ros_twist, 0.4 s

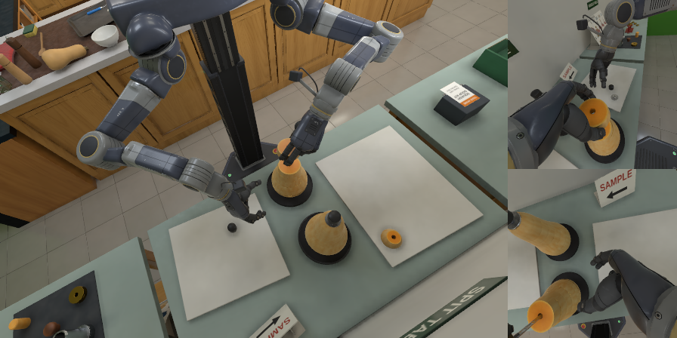R 477 -144 183, -21 72 -66, 70 -36 -62, 82, tips 15 -2 124, 24 95 125, 6 95 125, -10 40 66, -21 39 60. L 416 -3 268, -30 -30 -91, -67 74 -2, 61, tips 15 -8 125, 24 -82 125, 6 -85 125, -10 -42 56, -22 -41 51. Base. Camera 757 -198 866, -48 11 -87, 45 88 -14

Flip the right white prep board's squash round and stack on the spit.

right_twist: {linear: {x: -0.045, y: -0.056, z: -0.068}, angular: {x: -0.64, y: -0.25, z: 0.11}}
right_gripper: {position: 0.082}
right_thumb: {thumb_x: 0.000, thumb_y: 0.000, thumb_z: 0.000}
right_index: {index_x: 0.000, index_y: 0.000, index_z: 0.000}
right_middle: {middle_x: 0.000, middle_y: 0.000, middle_z: 0.000}
right_ring: {ring_x: 0.000, ring_y: 0.000, ring_z: 0.000}
right_little: {little_x: 0.000, little_y: 0.000, little_z: 0.000}
left_twist: {linear: {x: -0.002, y: 0.000, z: 0.000}, angular: {x: 0.00, y: 0.00, z: 0.00}}
left_gripper: {position: 0.046}
left_thumb: {thumb_x: 0.000, thumb_y: 0.000, thumb_z: 0.000}
left_index: {index_x: 0.000, index_y: 0.000, index_z: 0.000}
left_middle: {middle_x: 0.000, middle_y: 0.000, middle_z: 0.000}
left_ring: {ring_x: 0.000, ring_y: 0.000, ring_z: 0.000}
left_little: {little_x: 0.000, little_y: 0.000, little_z: 0.000}
cmd_vel: {linear: {x: 0.000, y: 0.000}, angular: {z: 0.000}}
